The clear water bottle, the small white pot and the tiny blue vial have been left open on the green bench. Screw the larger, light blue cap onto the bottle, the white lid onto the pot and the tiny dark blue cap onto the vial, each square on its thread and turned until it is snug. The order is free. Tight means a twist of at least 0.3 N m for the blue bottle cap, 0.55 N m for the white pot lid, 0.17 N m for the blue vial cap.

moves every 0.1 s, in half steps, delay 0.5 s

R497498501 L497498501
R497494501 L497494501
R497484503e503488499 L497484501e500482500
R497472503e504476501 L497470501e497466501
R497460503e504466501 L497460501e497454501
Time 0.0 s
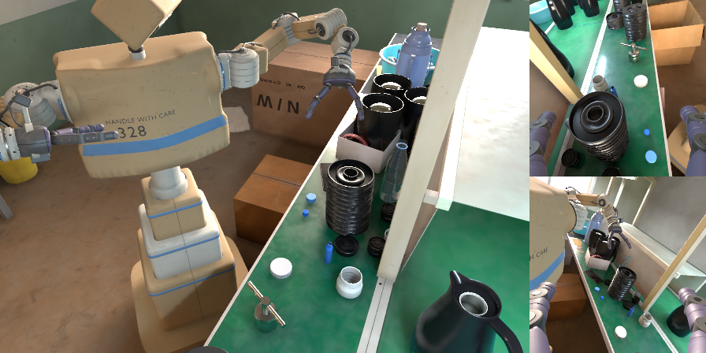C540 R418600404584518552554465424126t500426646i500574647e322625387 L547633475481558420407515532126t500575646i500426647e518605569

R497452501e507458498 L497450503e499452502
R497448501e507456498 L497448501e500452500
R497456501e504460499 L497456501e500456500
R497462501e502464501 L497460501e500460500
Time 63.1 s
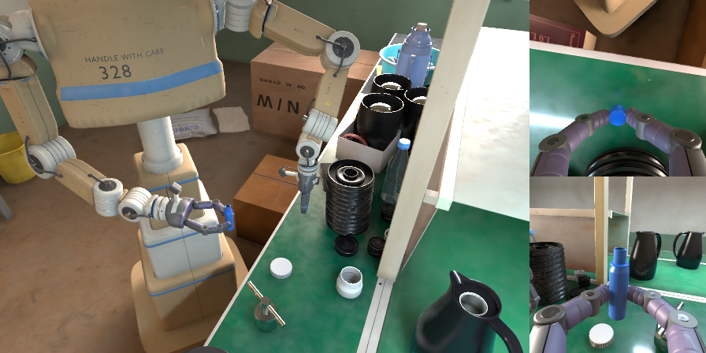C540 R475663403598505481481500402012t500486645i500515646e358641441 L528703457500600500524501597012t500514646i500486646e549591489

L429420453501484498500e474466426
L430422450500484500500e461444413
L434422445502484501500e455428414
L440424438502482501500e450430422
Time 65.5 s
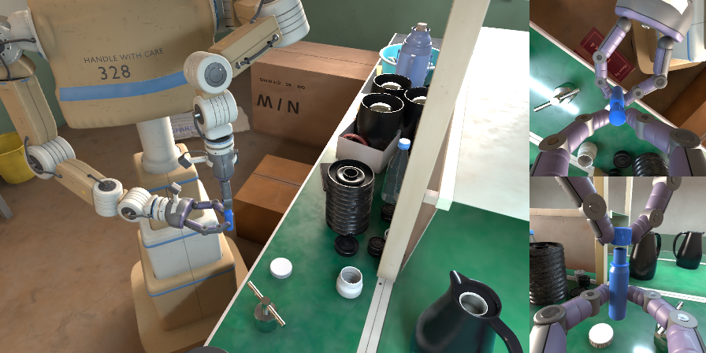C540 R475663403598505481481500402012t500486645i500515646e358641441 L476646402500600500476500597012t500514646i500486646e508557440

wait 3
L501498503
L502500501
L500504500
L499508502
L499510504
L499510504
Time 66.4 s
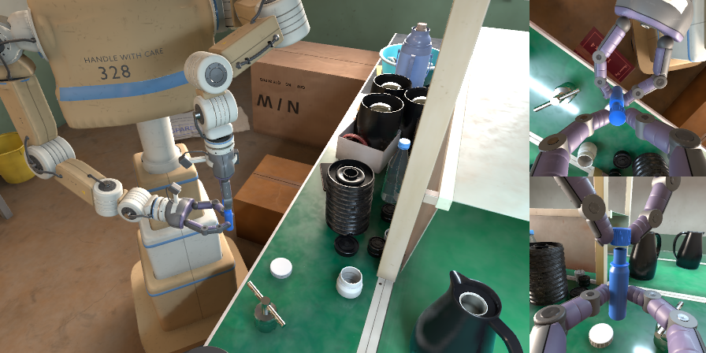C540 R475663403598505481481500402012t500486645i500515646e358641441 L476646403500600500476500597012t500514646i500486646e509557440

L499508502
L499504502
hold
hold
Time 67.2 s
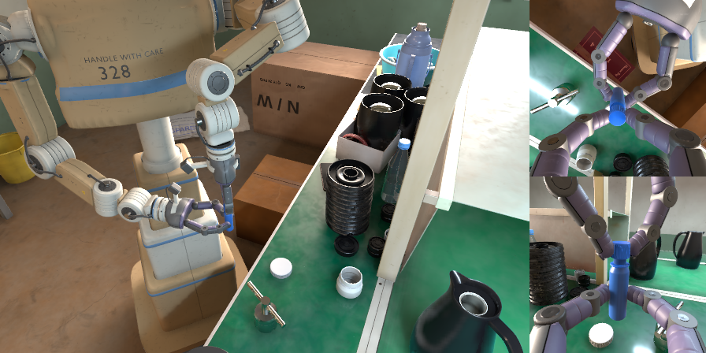C540 R475663403598505481481500402012t500486645i500515646e358641441 L476650402500600500476500597012t500514646i500486646e508559440

Rt500530482 L497498501500580500500t500470482
L497498501500594500500
L499498502500600500500
L499500502500602500500e487480500
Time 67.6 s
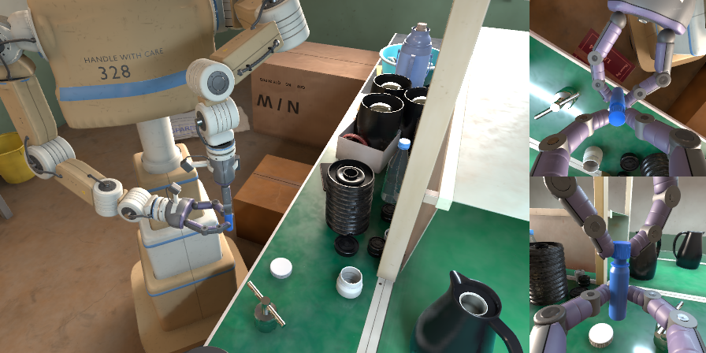C540 R475663403598505481481500402012t500486645i500515646e358641441 L476650402500600500487500599010t500513645i500486646e508559440

L499498502500600500500
L499498502500598500500
L497498501500602500500e483478501
L499498502500602500500
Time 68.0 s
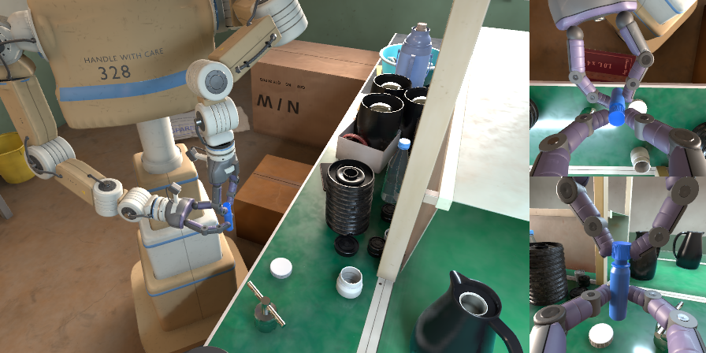C540 R475663403598505481481500402011t500487645i500515646e358641441 L476650402500600500546500589010t500513645i500486645e507556440

L497498501500598500500e492494499
L497498501500600500500
L499498502500598500500e498502499
L499496504500602500500e501506498
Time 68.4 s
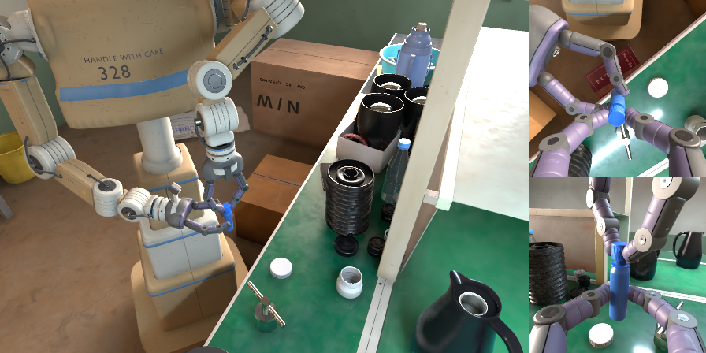C540 R475663403598505481481500402011t500487645i500515646e358641441 L476650402500600500594500535010t500513645i500486645e505551440

L499498504498602499500
L499498504498600499500e498500499
L497498503500600500500
L497496503500602500500e499506497
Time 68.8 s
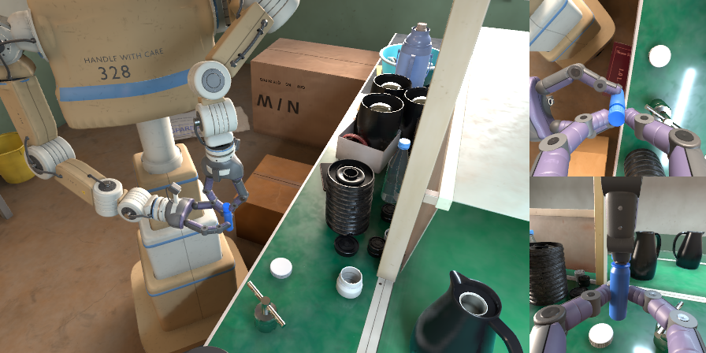C540 R475663402598505481481500402011t500487645i500515646e358641441 L476650402500600501589500455010t500513645i500486645e502548440

L499496504500600500500e503506499
Rt500529483i500456470 L499498502500600500500
L501498503500600500500e498500499
L499496504500600500500e504506499
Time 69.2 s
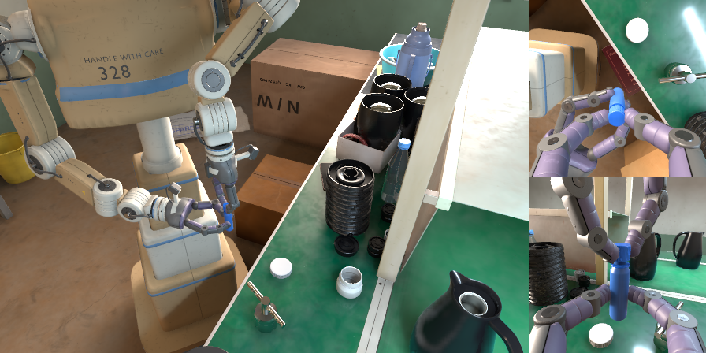C540 R475663403598505481481500402011t500487645i500515646e358641441 L476650402500600500544500410010t500513645i500486645e502548440

L499496504498600499500e503506499
L499496504498600499500
L501496504500600500500e498498499
L501496504500598500500e501504498
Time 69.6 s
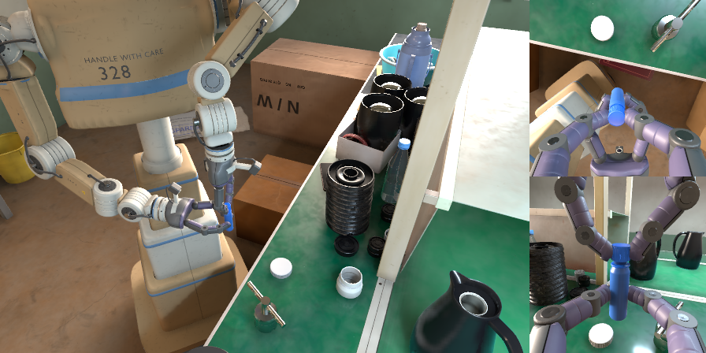C540 R475663403598505481481500402011t500487645i500515646e358641441 L476650402500600500472500404010t500513645i500486645e502548440

L501496503500588500500e503506499
L499496502500576500500t500473485i500540474
L499496502500554500500t500471483i500543470
L499496502500534500500e503506499
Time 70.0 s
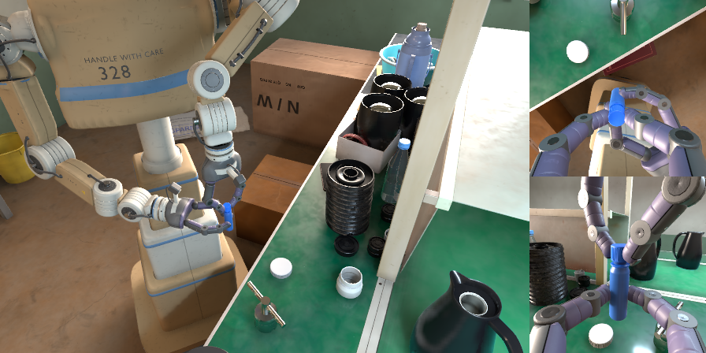C540 R475662403598505481481500402011t500487645i500515646e358641441 L476650402500600500415500447010t500513645i500486645e502548440

L499496502500516500500
hold
hold
hold
